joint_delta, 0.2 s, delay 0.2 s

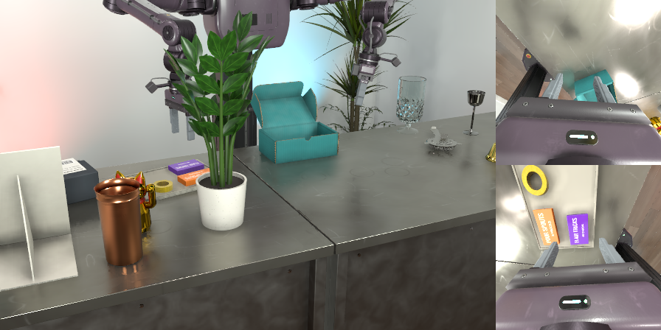R joints 104 63 -120 92 -72 5 15, 482 -384 125, 0 0 -100, -97 -24 0, 80. L joints 100 57 -110 106 -68 10 17, 464 224 151, 0 -21 -98, 85 -52 11, 60. Torso joints 866. Base. Camera 1971 -788 603, -87 35 -36, 38 92 -1

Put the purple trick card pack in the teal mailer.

R436481495476560481506500 L500499500499500500500500 B500500500
